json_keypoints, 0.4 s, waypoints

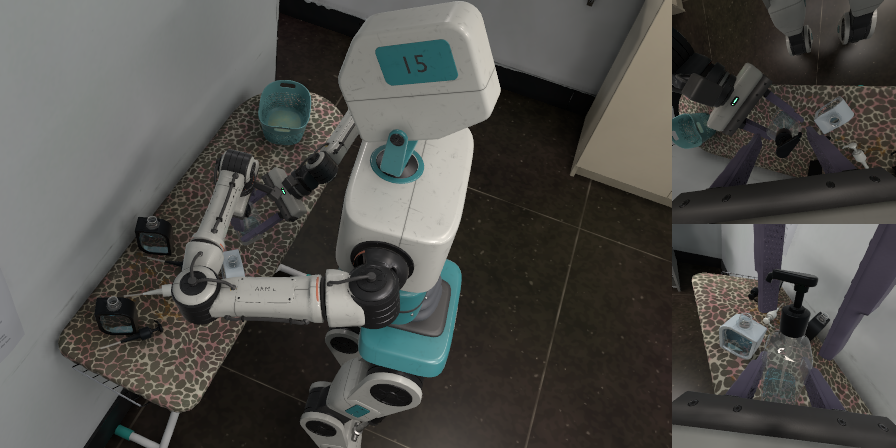R 417 -107 811, 65 43 -62, 70 -66 28, 61. L 398 -86 907, 5 -34 -94, -2 94 -34, 82. Base. Camera 48 920 2207, 8 -62 -78, -96 -25 10
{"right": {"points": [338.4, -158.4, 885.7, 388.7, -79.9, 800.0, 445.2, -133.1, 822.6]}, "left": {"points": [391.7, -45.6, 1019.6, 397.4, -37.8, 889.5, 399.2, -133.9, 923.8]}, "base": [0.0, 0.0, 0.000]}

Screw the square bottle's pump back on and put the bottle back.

{"right": {"points": [338.0, -158.2, 886.0, 390.9, -82.3, 801.3, 442.2, -130.5, 821.8]}, "left": {"points": [392.1, -46.0, 1019.6, 359.0, -55.9, 893.9, 437.1, -116.3, 919.4]}}
